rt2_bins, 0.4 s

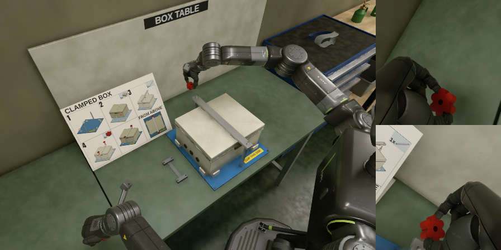R 658 -271 254, 0 0 -100, 89 -46 0, 20, tips 15 21 124, 16 67 125, 6 45 62, -10 43 56, -22 42 51. L 646 394 125, 1 -1 -100, -92 -39 0, 20, tips 15 -22 124, 15 -68 125, 6 -45 63, -10 -42 56, -22 -42 51. Base. Camera 295 509 943, 29 -60 -75, -90 -44 1

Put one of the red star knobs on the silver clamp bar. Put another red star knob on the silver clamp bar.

0 130 125 126 128 128 128 242 128 128 128 128 128 128 128 128 128 128 128 128 128 128 128 130 126 128 129 129 128 242 128 128 128 128 128 128 128 128 128 128 128 128 128 128 128 110 133 138
